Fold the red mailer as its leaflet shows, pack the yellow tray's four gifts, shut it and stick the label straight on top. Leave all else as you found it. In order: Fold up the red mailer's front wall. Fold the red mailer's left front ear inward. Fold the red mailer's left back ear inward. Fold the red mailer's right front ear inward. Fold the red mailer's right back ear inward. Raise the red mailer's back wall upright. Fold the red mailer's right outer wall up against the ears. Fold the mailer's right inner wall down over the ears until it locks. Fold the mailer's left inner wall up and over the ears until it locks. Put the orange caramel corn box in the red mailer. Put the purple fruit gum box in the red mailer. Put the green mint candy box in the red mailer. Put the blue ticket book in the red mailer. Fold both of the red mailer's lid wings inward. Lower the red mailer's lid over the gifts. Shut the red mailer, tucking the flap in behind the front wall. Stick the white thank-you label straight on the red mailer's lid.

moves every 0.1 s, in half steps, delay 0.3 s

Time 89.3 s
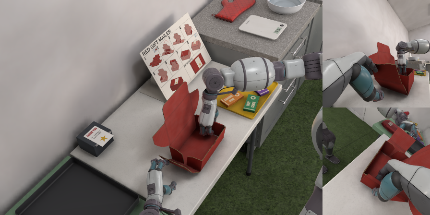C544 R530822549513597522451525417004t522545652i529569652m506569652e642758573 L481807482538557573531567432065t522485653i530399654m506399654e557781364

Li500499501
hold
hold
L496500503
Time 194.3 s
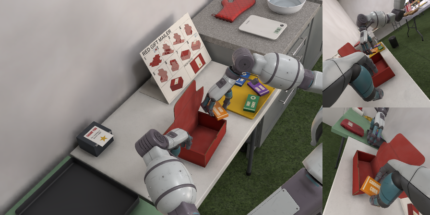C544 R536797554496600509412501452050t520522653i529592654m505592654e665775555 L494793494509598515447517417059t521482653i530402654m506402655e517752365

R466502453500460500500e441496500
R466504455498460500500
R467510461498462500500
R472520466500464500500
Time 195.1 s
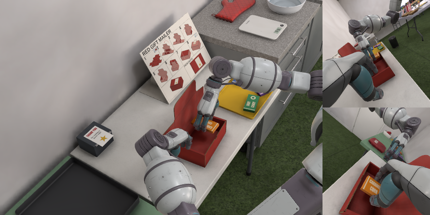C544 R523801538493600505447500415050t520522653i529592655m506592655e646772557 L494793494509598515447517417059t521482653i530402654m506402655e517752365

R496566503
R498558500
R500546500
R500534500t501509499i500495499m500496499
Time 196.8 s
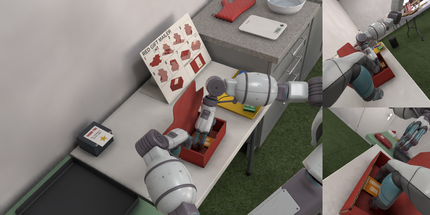C544 R521824536492600504450500414065t521515653i530600654m506600655e644776551 L494793494509598515447517417059t521482653i530402654m506402655e517752365

R502436500i500502501
R502400500t500501500i500497500
R509394503i500495500
R524404524500504500500e511482529
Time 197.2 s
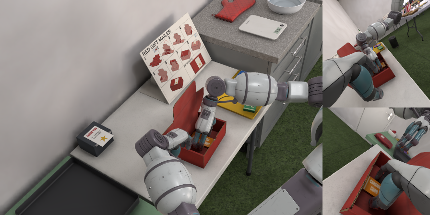C544 R521823536493600504450500414067t521515653i530604654m506600654e644776551 L494793494509598515448517417059t521482653i530402654m506402655e517753365

R541422552500510498500e531484531
R559456573498514498500i500499500
R565480587498514498500
R570494592500516500500
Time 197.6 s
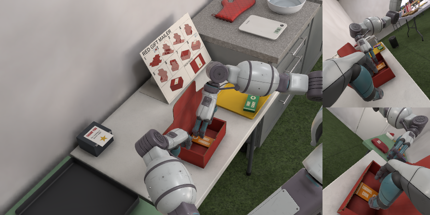C544 R523803538492600505449500414064t522516653i530601655m506600654e644772557 L494793494509598515448518417059t521482653i530402654m506402655e517752365

R570496594500516500500t500498500i500502500m500502500
R570498592500516500500m500503500
R570500590500516498500t500498500i500502500
R571504588500516498500e571482515
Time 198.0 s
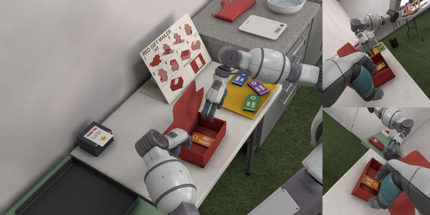C544 R535797554493600505441500420064t522516653i530600655m506600654e657769563 L494793494509598515447518417059t521482653i530402654m506402655e517752365

R573508587500516500500e572484508
R577516585500516500500
R578520582502516500500
R580524578502516498500
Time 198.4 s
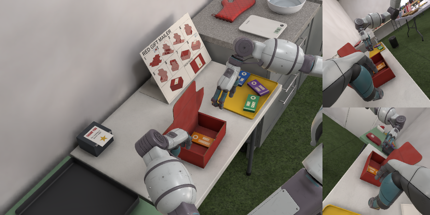C544 R550796572494600506432500427068t521514653i530602655m506603654e673765567 L494793494509598515448518417059t521482653i530402654m506402655e517752365

R580526578500516500500
R580528578500516500500
R580528578500516500500e562484492
R579526576502516498500
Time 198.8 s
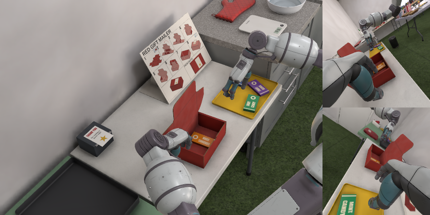C544 R565800588494600507424500435068t521514653i530602655m506603654e688761568 L494793494509598515448518417059t521482653i530402654m506402655e517752365

R577526576502516498500
R575526573502514500500
R568524566500514500500
R555520554500512500500
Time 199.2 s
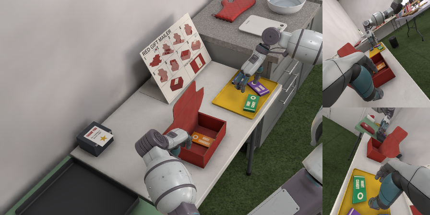C544 R581805604495600507417500443068t521514653i530602655m506603654e701757567 L494793494509598515448518417059t521482653i530402654m506402655e517752365

R541514542502508498500
R524508524502504500500
hold
hold
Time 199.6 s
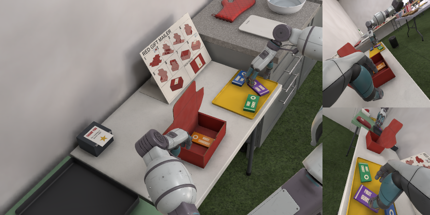C544 R596810618495600507412499452068t521514653i530602655m506603654e710754566 L494793494509598515448517417059t521482653i530402654m506402655e517752365

hold
hold
hold
R495524495
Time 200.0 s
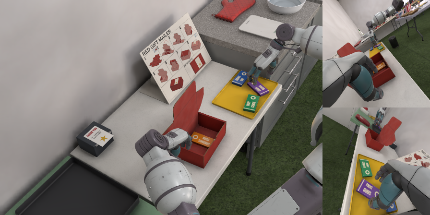C544 R598811620496600508412500453068t521514653i530602655m506603654e710754566 L494793494509598515447517417059t521482653i530402654m506402655e517752365

R490546489500502498500
R490560487
R493552495
R498544498
R500534498
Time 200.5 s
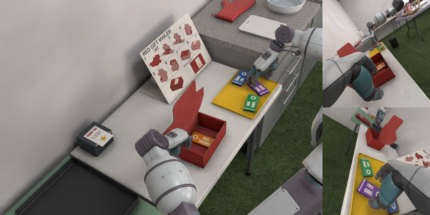C544 R597817619497600508411501454068t521514653i530602655m506603654e708756564 L494793494509598515447517417059t521482653i530402654m506402655e517752365

R500520498
hold
Rt500504500i500496500m500497500
Rt500508500i500493500m500493500
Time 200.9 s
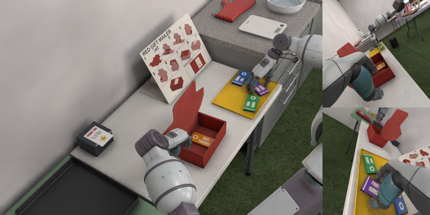C544 R596824618497600507411500454068t521514653i530602654m506603654e707759563 L494793494509598515447517417059t521482653i530402654m506402655e517752365

Rt500511500i500490500m500490500
Rt500512500i500488500m500489500
Rt501510500i500489500m500495500
R502512502t501498500i500495500m500501500
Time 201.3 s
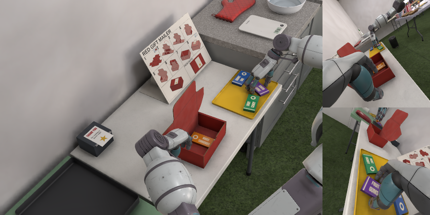C544 R596824618496600507411500454065t521515653i530601654m506600654e707759563 L494793494509598515448517417059t521482653i530402654m506402655e517752365

Rt501500500i500499500m500498500
Rt501504499i500497499m500496499
Rt501510499i500494499m500494499
Rt501512498i500492499
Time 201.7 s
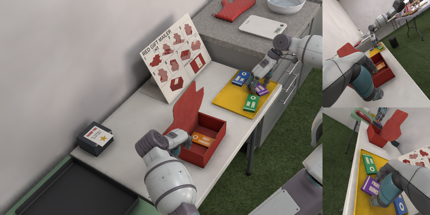C544 R596824618496600507411500454053t521520653i530594655m506594655e707759563 L494793494509598515448518417059t521482653i530402654m506402655e517752365

R502502500
R502484500t501512499m500494499
R500462502i500492500
R500442502
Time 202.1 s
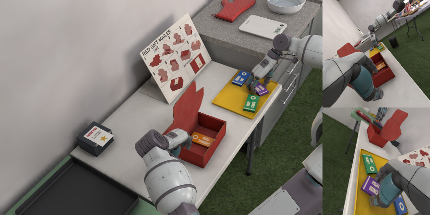C544 R596824618496600507411500454050t521522653i530593654m506592655e707759563 L494793494509598515448517417059t521482653i530402654m506402655e517752365

R502450500
R502474498
hold
hold
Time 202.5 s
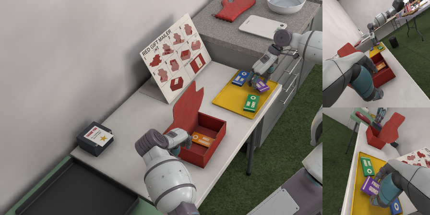C544 R597816618497600508411501454050t521522653i530592655m506592655e708756564 L494793494509598515447517417059t521482653i530402654m506402655e517752365

hold
hold
hold
R478490477500494500500
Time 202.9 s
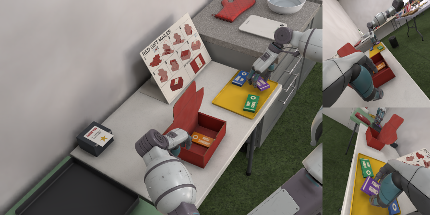C544 R597814618497600508411501454050t521522653i530592655m506591655e709755565 L494793494509598515447517417059t521482653i530402654m506402655e517752365

R454480453500490500500e476514500
R432472434500488500500
R427470427500486500500
R425466425500484500500
R425468423500484500500t500512498i500494498
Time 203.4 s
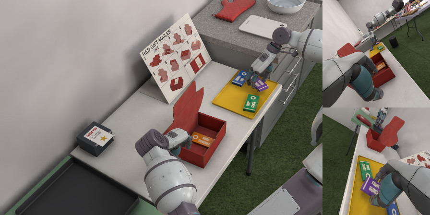C544 R593812614496600508413501451050t521521653i530592655m506591655e707756565 L494793494509598515447517417059t521482653i530402654m506402655e517752365

R425470423498486500500
R425468425498486500500
R425468425498484502500
R425468423498484502500
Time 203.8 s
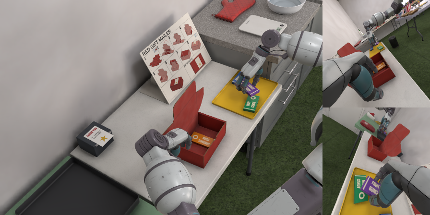C544 R578806599496600508418501443050t521521653i530592655m506591655e699759567 L494793494509598515447517417059t521482653i530402654m506402655e517752365

R427470423500484500500e428520496
R426474421500486500500
R428484419500486500500
R429494416498486500500
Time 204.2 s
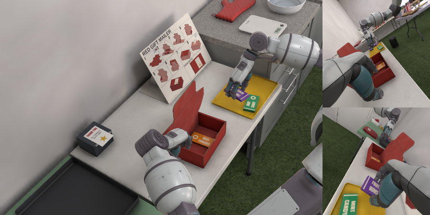C544 R560799582494600507425500433050t521522653i530592654m506591655e682763568 L494793494509598515447517417059t521482653i530402654m506402655e517752365

R429498414498484500500
R429502412498484500500
R431506412500484500500
R431506414500486502500e424520470
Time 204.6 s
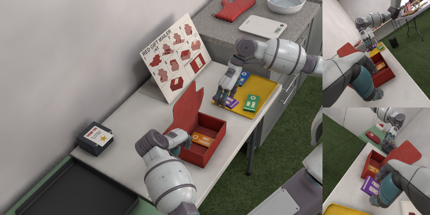C544 R546797566494600506432501426050t521522653i530592654m506591655e667767566 L494793494509598515447517417059t521482653i530402654m506402655e517752365

R431504414500486502500e424520468
R433510416500486502500
R444532428500488500500
R454554445500490500500
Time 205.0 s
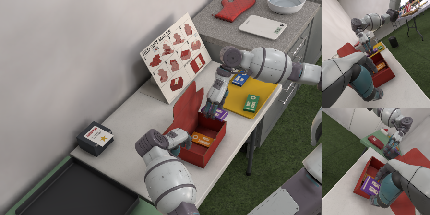C544 R533798551494600505440501420050t521522653i530592654m506591655e656769562 L494793494509598515447517417059t521482653i530402654m506402655e517752365

R475570470t499512498
R490574489
R498566502498500502500
R500558502
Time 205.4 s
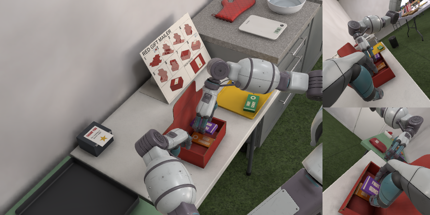C544 R521805535494600505447501415050t521522653i530592654m506591655e642773555 L494793494509598515447517417059t521482653i530402654m506402655e517752365

R498544502
R500536500t500509499i500495500m501496499
R500520500t500503500i500498500m500499500
Rt500499500i500501500m499500500
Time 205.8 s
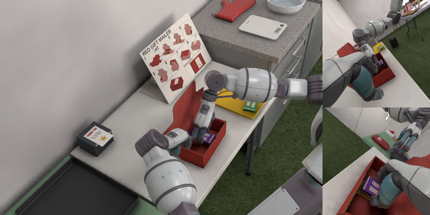C544 R520817535493600504448500415050t520522653i530592654m506592655e643775552 L494793494509598515447517417059t521482653i530402654m506402655e517752365

Rm500501500
Ri500501500m500501500
Rt500499500i500501500m500501500
Rt500497500i500503500m500503500
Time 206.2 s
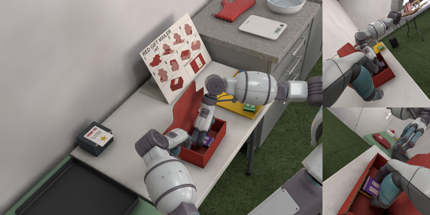C544 R520821535493600504448500415052t520520653i530592654m506592655e643776551 L494793494509598515447517417059t521482653i530402654m506402655e517752365

Rt501494500i500507500m500508500
Rt501496500i500505500m500506499
Rt501499500
R500496500
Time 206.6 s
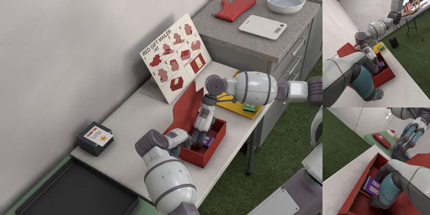C544 R520822535493600504448500415055t520519653i530594654m505594655e644776551 L494793494509598515447517417059t521482653i530402654m506402655e517752365

R500468500
R502434500
R507406503
R513402508500502498500e497484521
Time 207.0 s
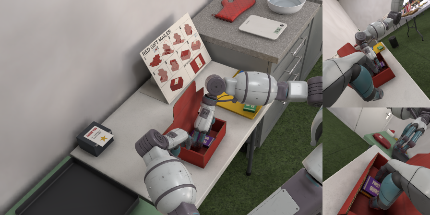C544 R520821535493600504448500415064t521515653i530599654m505600654e644776551 L494793494509598515447517417059t521482653i530402654m506402655e517752365

R522418523500512498500
R530444538500524500500
R543472554500532500500
R551484563500536500500
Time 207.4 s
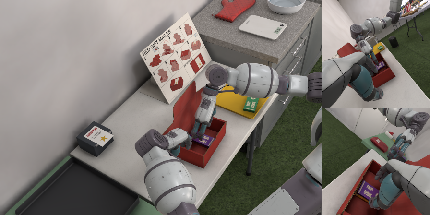C544 R521805536493600505447500415064t521516653i530599654m505600654e643773555 L494793494509598515447517417059t521482653i530402654m506402655e517752365

R556494570500538498500
R556498570500540500500t501499500i500502500m500501500
R554498570500540500500t501497500i500503500m500503500
R554498568500538500500e572502496
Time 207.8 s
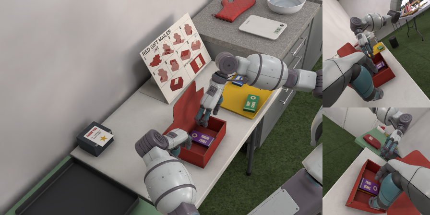C544 R531797547494600506429500429064t521516653i530599654m505600654e658772559 L494793494509598515448518417059t521482653i530402654m506402655e517752365

R556498570500538500500e568502493
R556500568500538500500
R558502568502540500500
R557508564502540500500
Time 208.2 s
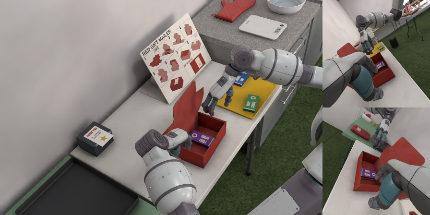C544 R540796559496600507414500448068t522514653i530602654m505603654e669772559 L494793494509598515448518417059t521482653i530402654m506402655e517752365

R562516559502538498500
R564522556500538498500e564504471
R565528552500538500500e563508463
R567532550502540500500e560510458
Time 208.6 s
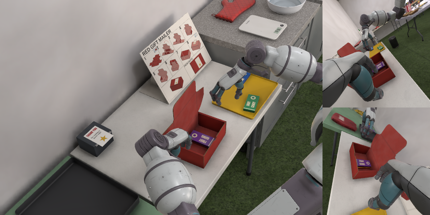C544 R553797574498600508403500477069t522513653i530602654m505603654e686772556 L494793494509598515448518417059t521482653i530402654m506402655e517753365

R569534547502540500500e558510458
R567532548502538500500e552510457
R564532546502538500500e543510456
R562532545502536498500e535510456
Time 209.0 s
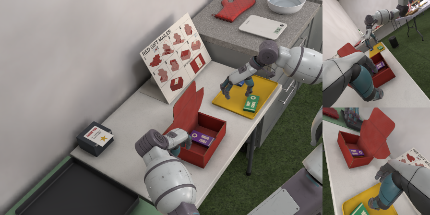C544 R567803585501600508400500504069t522513653i530602654m505603654e698774548 L494793494509598515448518417059t521482653i530402654m506402655e517752365

R553526540502532498500
R544522531502524498500
R525514516502514500500
R509506505
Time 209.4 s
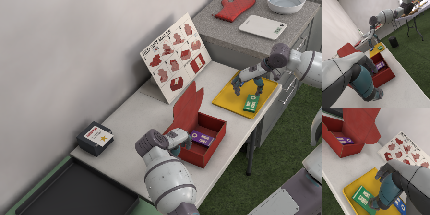C544 R580808594503600508404500529069t522513653i530602654m505603654e706775540 L494793494509598515447517417059t521482653i530402654m506402655e517752365

hold
hold
hold
R489520484t500502500
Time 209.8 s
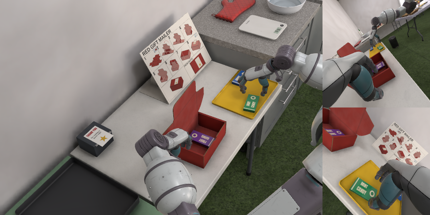C544 R585811597503600508407500538069t522513653i530602654m505603654e708776537 L494793494509598515447517417059t521482653i530402654m506402655e517752365

R481542469t500505500i500497500m500499500
R480558467498502500500t500502500i500498500
R486554478t500502500
R494548491500500500500t499499500m500498500
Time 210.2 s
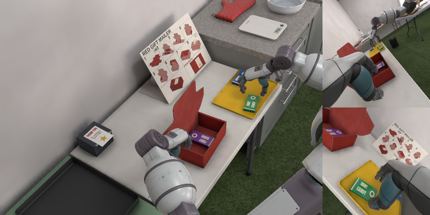C544 R584812596503600509407500537069t522513653i530602654m505603654e707776537 L494793494509598515447517417059t521482653i530402654m506402655e517752365

R499540496
R502524500
hold
Rt500503500i500497500m500497500
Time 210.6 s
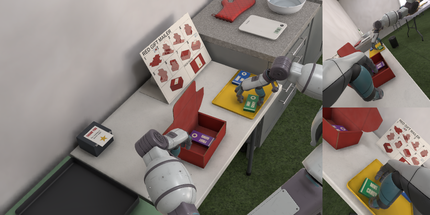C544 R581823591504600508407500538065t521516653i530600654m505601654e705780531 L494793494509598515447517417059t521482653i530402654m506402655e517752365

Rt500506500i500493500m500493500
Rt501510500i500489500m500491500
Rt501502500i500497500m500498500
Rt501506500i500497500m501500500
